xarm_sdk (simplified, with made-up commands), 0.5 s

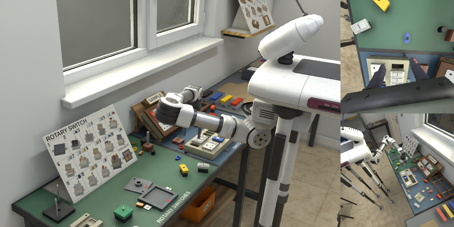R 585 -158 121, 1 -1 -100, 98 20 1, 63. Base. Camera -72 1303 971, 43 -80 -42, -88 -48 3
arm.set_servo_cartesian([584.9, -158.1, 120.6, 179.3, 0.7, 101.7])
arm.set_gripper_position(484)
base.move(0.0, 0.0, 0.0)

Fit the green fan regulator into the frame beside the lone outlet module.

arm.set_servo_cartesian([589.2, -32.4, 119.6, 179.4, 0.1, 118.1])
base.move(-0.2, 0.0, 0.0)
